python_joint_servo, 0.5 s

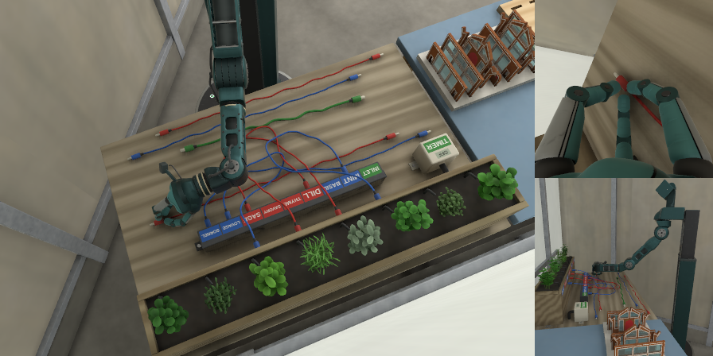R joints -6 36 51 -87 -70 -89, 661 -142 29, 31 -65 -70, -30 63 -72, 12, tips 0 -15 152, 12 7 153, -12 7 152. Torso joints 586. Base. Camera 938 197 1057, -36 -6 -93, -6 100 -4
arm.servo_j([-0.106, 0.632, 0.894, -1.511, -1.224, -1.546])
arm.gripper.move(0.012)
arm.move_thumb(0.000, -0.015, 0.152)
arm.move_index(0.012, 0.007, 0.153)
arm.move_middle(-0.012, 0.007, 0.152)
torso.move(0.586)
base.move(0.000, 0.000, 0.000)

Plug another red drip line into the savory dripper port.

arm.servo_j([-0.097, 0.654, 0.800, -1.537, -1.212, -1.470])
arm.gripper.move(0.013)
arm.move_thumb(0.000, -0.015, 0.153)
arm.move_middle(-0.012, 0.007, 0.153)
